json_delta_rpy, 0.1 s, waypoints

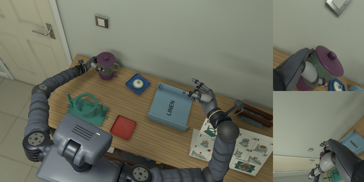R 438 -308 667, 29 96 3, 88 -26 -39, 72, tips 15 -12 123, 15 105 124, 6 44 75, -10 40 66, -22 39 60. L 778 224 153, 34 -89 -31, -93 -35 0, 96, tips 14 9 123, 20 -111 121, 3 -110 123, -13 -108 121, -28 -104 103. Base. Camera -96 -194 1399, 51 9 -85, 31 -95 8

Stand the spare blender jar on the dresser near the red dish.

{"right": {"position": {"x": -1.4, "y": -0.2, "z": 0.4}, "thumb": {"thumb_x": -0.2, "thumb_y": 0.3, "thumb_z": 0.1}, "index": {"index_x": 0.4, "index_y": 0.2, "index_z": 0.5}, "middle": {"middle_x": 0.0, "middle_y": 0.0, "middle_z": -0.1}, "ring": {"ring_x": -0.1, "ring_y": 0.0, "ring_z": -0.2}, "little": {"little_x": 0.5, "little_y": -0.3, "little_z": 0.0}}, "left": {"position": {"x": -35.0, "y": -41.5, "z": 25.9}, "rotation": {"roll": 0.4, "pitch": 0.1, "yaw": 0.0}, "grip": 0.94, "thumb": {"thumb_x": 1.9, "thumb_y": -52.0, "thumb_z": -4.0}, "index": {"index_x": 0.0, "index_y": 40.5, "index_z": 5.0}, "middle": {"middle_x": 1.0, "middle_y": 20.5, "middle_z": 1.9}, "ring": {"ring_x": 1.0, "ring_y": 10.4, "ring_z": 2.2}, "little": {"little_x": 0.0, "little_y": 0.4, "little_z": -0.2}}, "base": {"forward": 0.1, "left": 0.0, "turn_left": 0.0}}
